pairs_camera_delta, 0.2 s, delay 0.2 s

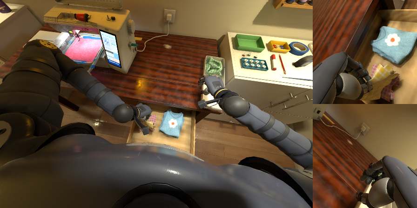R 235 -87 563, -4 3 100, -10 -99 3, 22, tips 15 28 125, 21 66 125, 4 66 125, -13 66 122, -28 68 109. L -65 87 604, -12 53 84, -67 58 -47, 1, tips 16 -38 125, 21 -54 125, 4 -53 124, -13 -55 121, -28 -58 110. Base. Camera 802, 0 -42 -91

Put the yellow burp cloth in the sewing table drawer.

R: position x=+0 y=+0 z=+0 thumb thumb_x=+0 thumb_y=+0 thumb_z=+0 index index_x=+0 index_y=+0 index_z=+0 middle middle_x=+0 middle_y=+0 middle_z=+0 | L: position x=-23 y=+57 z=+13 rotation rx=-0.8 ry=-1.1 rz=-0.6 grip=-1 thumb thumb_x=+1 thumb_y=-3 thumb_z=-1 index index_x=+0 index_y=+2 index_z=-1 middle middle_x=+0 middle_y=+1 middle_z=+0 ring ring_x=+0 ring_y=+0 ring_z=+0 little little_x=+0 little_y=+0 little_z=+0 | base forward=+0 left=+0 turn_left=+0.0
